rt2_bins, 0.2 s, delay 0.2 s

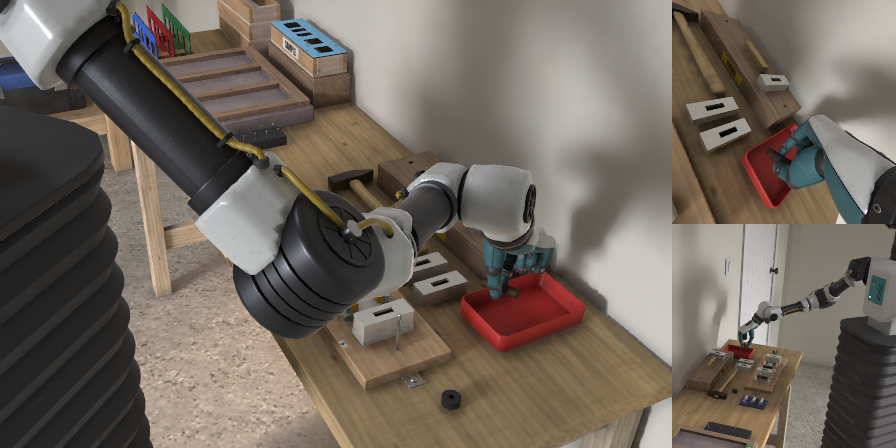R 399 -541 867, 0 1 -100, 98 -19 0, 2, tips 15 35 124, 16 58 125, 7 45 62, -10 42 56, -22 41 51. Base. Camera -444 -652 1504, 77 32 -55, 40 -92 1

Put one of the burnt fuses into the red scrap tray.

0 128 127 128 128 128 128 255 128 128 128 128 128 128 128 128 128 128 128 128 128 128 128 128 128 128
